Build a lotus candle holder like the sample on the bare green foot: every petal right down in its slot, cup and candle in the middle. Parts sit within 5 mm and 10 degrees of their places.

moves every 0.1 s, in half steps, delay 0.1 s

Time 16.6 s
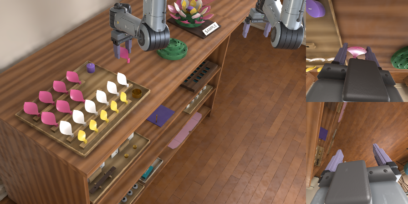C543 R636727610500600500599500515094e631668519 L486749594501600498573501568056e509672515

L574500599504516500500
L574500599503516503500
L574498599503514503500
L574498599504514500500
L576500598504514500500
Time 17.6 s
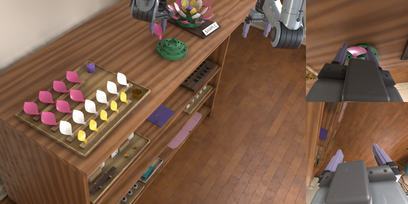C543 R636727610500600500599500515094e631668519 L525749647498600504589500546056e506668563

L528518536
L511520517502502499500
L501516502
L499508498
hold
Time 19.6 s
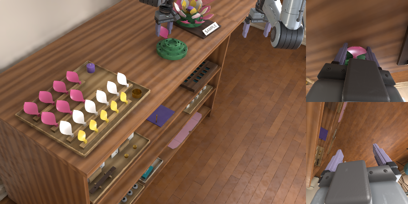C543 R636727610500600500599500515094e631668519 L531759652499600501590500544056e511662575

hold
hold
L500500500499500498511
hold
L502500499500500500500
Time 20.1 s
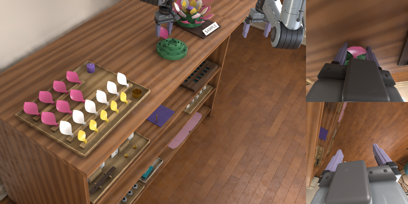C543 R636727610500600500599500515094e631668519 L531760652500600500590500544056e511662575

hold
hold
hold
L498492501
L498474501
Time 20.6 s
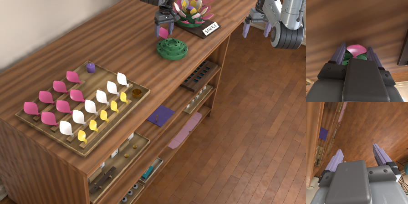C543 R636727610500600500599500515094e631668519 L531759652500600501590500544067e511662575

L486460486500498500500
L460454462499494498500
L435460438497490499500
L416474424498486501500
L412488420497486499500
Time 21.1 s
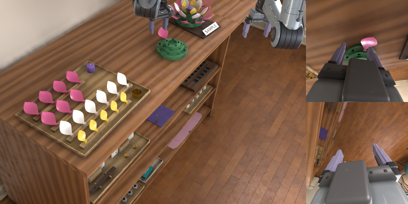C543 R636727610500600500599500515094e631668519 L519749641500600500587500550067e506671555

L409496417497486499500
L409498417497486499500
L409500417496486500500
L411504416496486500500
L412508418497486499500
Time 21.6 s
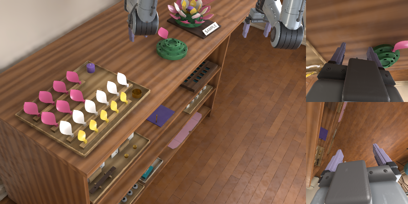C543 R636727610500600500599500515094e631668519 L494748618502600498579500561067e505674533

L412512418497486499500
L412512420497486499500e501500461
L412510420497486499500
L412506418497486499500
L413504417497486499500
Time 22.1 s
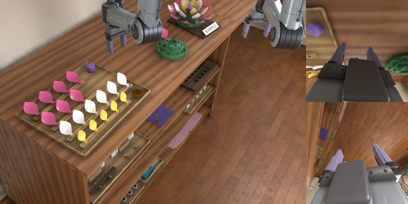C543 R636727610500600500599500515094e631668519 L470751595504600497571500571067e508674523

L414502419497486499500
L412500420497486499500
L410500420497486499500
L412502420497486499500
L412502420497488499500
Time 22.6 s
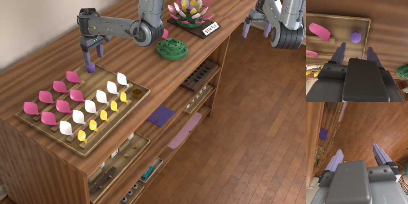C543 R636727610500600500599500515094e631668519 L446751572506600496560500580067e506674524

L419502425497488499500
L431502438499490498500e457494496
L451504455500492500500e462494492
L468506470498494501500
L484508483
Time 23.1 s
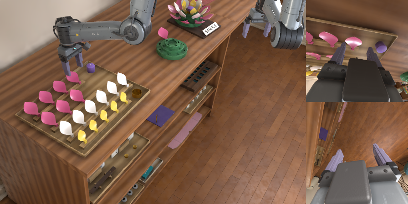C543 R636727609500600500599500515094e631668519 L429752557508600495553500585067e497673523

hold
hold
hold
L500512500
L500526500
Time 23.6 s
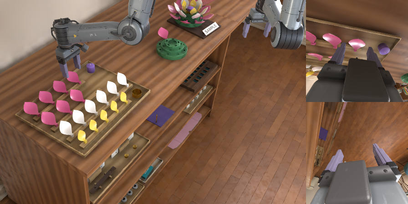C543 R636727610500600500599500515094e631668519 L429754556508600495553500585067e495672522

L500534500
L499538498
L499530498
L500518500
L500508500
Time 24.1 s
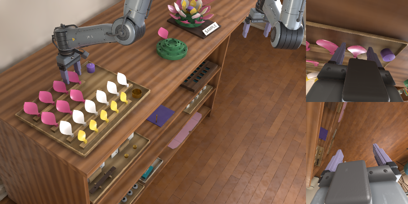C543 R636727610500600500599500515094e631668519 L428762556508600495553500585067e491671519

hold
L500500500
hold
L500500500500500500480
hold
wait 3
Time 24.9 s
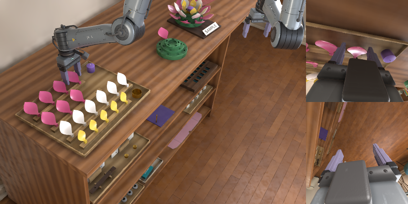C543 R636727610500600500599500515094e631668519 L428762556508600495553500585056e491671519

hold
L500498500
L501482502
L504464505
L528458525503498501500
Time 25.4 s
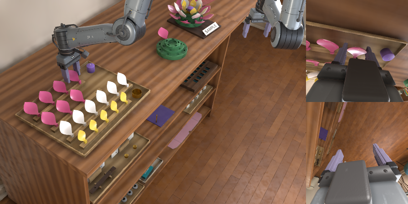C543 R636727610500600500599500515094e631668519 L429758556507600495553500585056e493672520

L556458550503496501500
L579472571501494502500
L588486580502494504500
L590496582502494504500
L590498582503494503500
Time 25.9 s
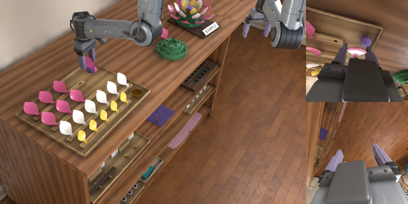C543 R636727610500600500599500515094e631668519 L449752574505600497549501587056e509673522

L591500583503494503500
L590500582503494503500
L588500580502494504500
L588500580502494504500
L588500582503494503500
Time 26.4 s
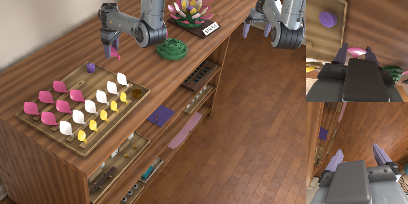C543 R636727610500600500599500515094e631668519 L473752597501600499543501590056e509673520

L590500582503494503500
L590500582503494503500
L588500582503494503500
L588500580502494504500
L587500579502494504500
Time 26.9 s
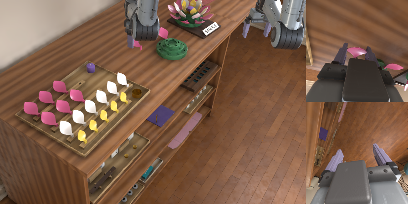C543 R636727610500600500599500515094e631668519 L498752620497600501538500593056e505674532

L580500573502494504500
L572502563503496501500
L558502552503496501500e506492556
L545502540
L523508523
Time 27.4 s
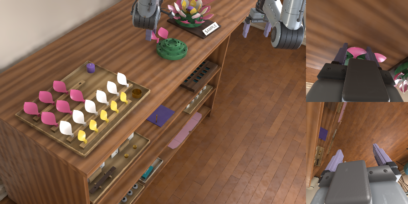C543 R636727610500600500599500515094e631668519 L516753636495600502534500594056e506672549

L509514507500500500500
L502512499
hold
hold
hold
L500504500
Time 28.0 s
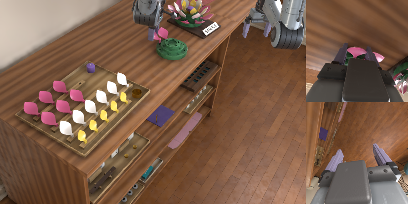C543 R636727610500600500599500515094e631668519 L517755637495600502534500594056e507672551

L500508500
L502508499
L502506499
L500508500498502496500
L500512500497502493500
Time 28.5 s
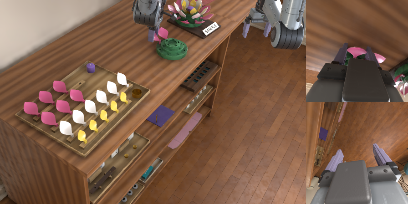C543 R636727610500600500599500515094e631668519 L517757637495600502534500594056e507672552

L501514502497500493500
L500512500
L500510500
L500508500
hold
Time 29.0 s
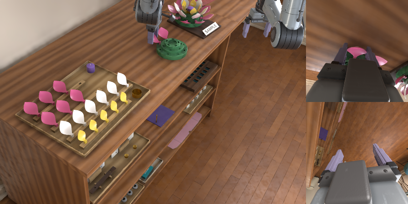C543 R636727610500600500599500515094e631668519 L517760637499600500534500594056e509671554

hold
L501500502499500498511
hold
hold
hold
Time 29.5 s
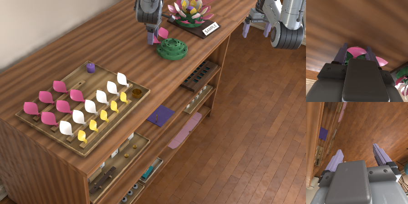C543 R636727610500600500599500515094e631668519 L517760637500600499535501594056e509671554

L500500500
hold
L499498498
L500482500
L497466497
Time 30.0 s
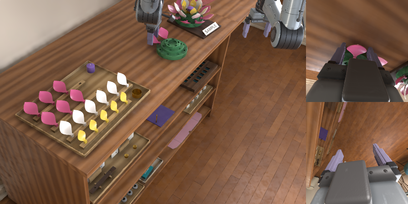C543 R636727610500600500599500515094e631668519 L517758637500600500534500594067e509671553

L484452476
L467444451500502500500
L447460425499504498500
L434480410499504498500
L430494404499506498500
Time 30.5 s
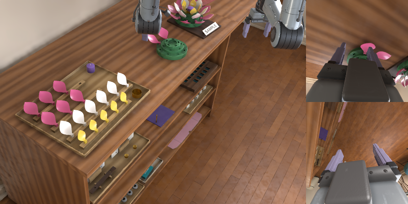C543 R636727610500600500599500515094e631668519 L506747622501600500536500593067e509674534

L429500402499506498500
L429508402497506499500
L431514403497504499500
L432516405498504496500
L430516404498506496500
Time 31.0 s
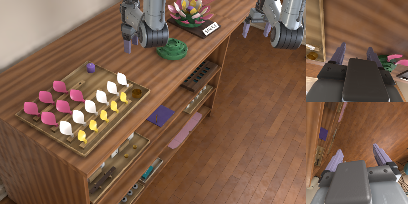C543 R636727610500600500599500515094e631668519 L487749595503600499541500591067e515672515

L430512406497506499500
L430506406498504501500e520492474
L430502404499504498500e522494486
L430502404499506498500e524496501
L432502405497506499500e516500508
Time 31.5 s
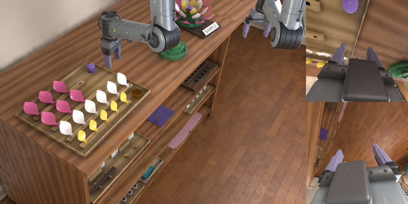C543 R636727610500600500599500515094e631668519 L468751569505600498546499589067e523670510

L431502403497504499500e504504516
L430500404497504499500e491506519
L430500404497504499500e476506516
L430502404497506499500e463506509
L434502408499506498500e453504502
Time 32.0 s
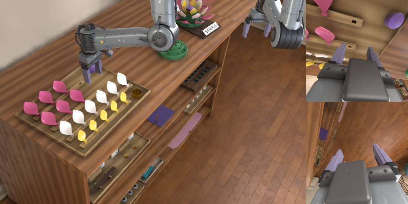C543 R636727610500600500599500515094e631668519 L449752542507600496551500586067e520672514

L441502421499504498500
L452502436497502499500
L468506455497502499500
L482508473
L493504488
